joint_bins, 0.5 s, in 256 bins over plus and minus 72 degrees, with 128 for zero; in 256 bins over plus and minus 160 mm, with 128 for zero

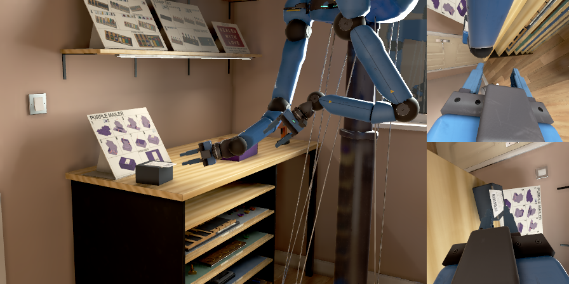R joints -33 16 56 -86 -50 16, 640 -49 102, 92 -31 -25, 21 -17 96, 26. L joints -44 -41 140 -19 -54 -60, 313 76 196, 69 -29 -66, -64 18 -75, 62. Torso joints 845. Base. Camera 1050 1853 493, -27 -95 -16, -96 27 1

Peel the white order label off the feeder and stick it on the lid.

135 142 100 112 135 148 43 127 128 128 127 128 130 169 128 128 128 128
